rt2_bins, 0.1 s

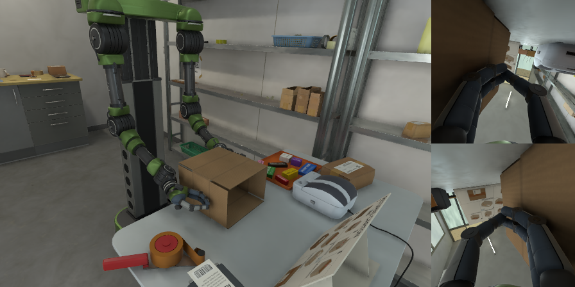R 634 -168 86, 91 39 -16, -39 92 6, 0, tips 0 -3 144, 12 5 147, -12 6 146. L 623 159 86, 93 -33 -16, 33 94 -7, 0, tips 0 5 145, 12 -2 146, -12 -3 146. Base. Camera 1181 -697 666, -64 67 -39, 71 70 4

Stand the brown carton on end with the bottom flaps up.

0 128 129 129 128 128 128 255 128 128 128 128 128 128 128 128 128 129 127 129 128 128 128 255 128 128 128 128 128 128 128 128 128 128 128 128
